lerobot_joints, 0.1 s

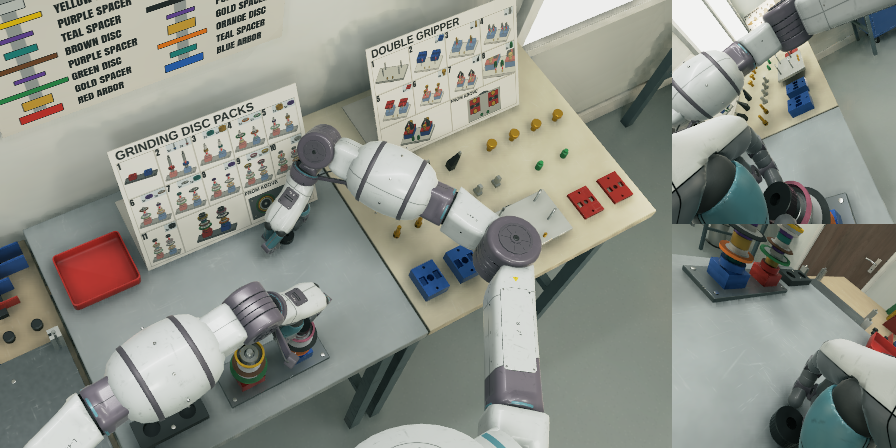R joints 123 40 -86 75 124 -82 -77, 811 -169 3, 0 1 -100, -34 94 1, 28, tips 24 24 133, 24 92 135, 8 54 92. L joints 144 40 -90 124 100 -56 11, 561 -57 149, 1 1 -100, -26 96 0, 16, tips 25 -32 133, 26 -83 135, 9 -56 79. Torso joints 280. Base. Camera 86 334 1676, 36 -33 -87, -50 -86 11
{"right_j1.pos": 123.5, "right_j2.pos": 40.4, "right_j3.pos": -85.7, "right_j4.pos": 75.1, "right_j5.pos": 123.5, "right_j6.pos": -82.5, "right_j7.pos": -77.1, "right_grip.pos": 24, "right_thumb_x.pos": 24.1, "right_thumb_y.pos": 24.2, "right_thumb_z.pos": 133.0, "right_index_x.pos": 24.5, "right_index_y.pos": 91.7, "right_index_z.pos": 135.4, "right_middle_x.pos": 8.4, "right_middle_y.pos": 53.9, "right_middle_z.pos": 92.4, "left_j1.pos": 144.0, "left_j2.pos": 40.2, "left_j3.pos": -90.0, "left_j4.pos": 123.9, "left_j5.pos": 100.4, "left_j6.pos": -55.8, "left_j7.pos": 11.1, "left_grip.pos": 14, "left_thumb_x.pos": 24.8, "left_thumb_y.pos": -32.4, "left_thumb_z.pos": 133.1, "left_index_x.pos": 25.6, "left_index_y.pos": -82.8, "left_index_z.pos": 135.2, "left_middle_x.pos": 8.8, "left_middle_y.pos": -55.5, "left_middle_z.pos": 78.7, "t1.pos": 279.9, "forward.pos": 0.0, "left.pos": 0.0, "turn_left.pos": 0.0}

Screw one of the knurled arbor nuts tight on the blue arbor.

{"right_j1.pos": 123.4, "right_j2.pos": 40.4, "right_j3.pos": -85.7, "right_j4.pos": 75.1, "right_j5.pos": 123.6, "right_j6.pos": -82.5, "right_j7.pos": -77.2, "right_grip.pos": 24, "right_thumb_x.pos": 24.1, "right_thumb_y.pos": 24.1, "right_thumb_z.pos": 132.9, "right_index_x.pos": 24.5, "right_index_y.pos": 91.7, "right_index_z.pos": 135.3, "right_middle_x.pos": 8.4, "right_middle_y.pos": 54.1, "right_middle_z.pos": 92.0, "left_j1.pos": 137.5, "left_j2.pos": 38.0, "left_j3.pos": -84.2, "left_j4.pos": 117.3, "left_j5.pos": 114.4, "left_j6.pos": -61.7, "left_j7.pos": -17.1, "left_grip.pos": 1, "left_thumb_x.pos": 26.2, "left_thumb_y.pos": -49.0, "left_thumb_z.pos": 126.6, "left_index_x.pos": 28.6, "left_index_y.pos": -65.0, "left_index_z.pos": 127.5, "left_middle_x.pos": 8.8, "left_middle_y.pos": -55.6, "left_middle_z.pos": 78.6, "t1.pos": 280.0, "forward.pos": 0.0, "left.pos": 0.0, "turn_left.pos": 0.0}
